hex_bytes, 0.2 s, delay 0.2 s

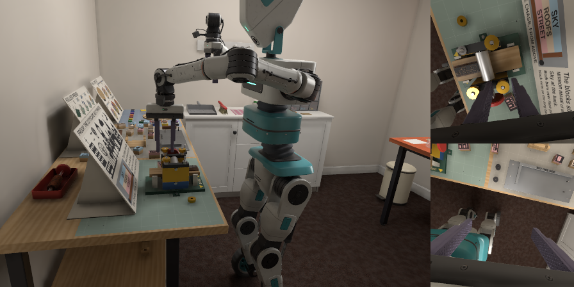R -14 130 1394, 0 100 0, -29 0 96, 128. L -167 355 1006, 0 100 0, -99 0 -13, 40. Base. Camera 1327, 2 31 95, 100 -5 0

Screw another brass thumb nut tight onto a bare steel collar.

8008008008008008000007FF8057F98058007B5FFF800800800
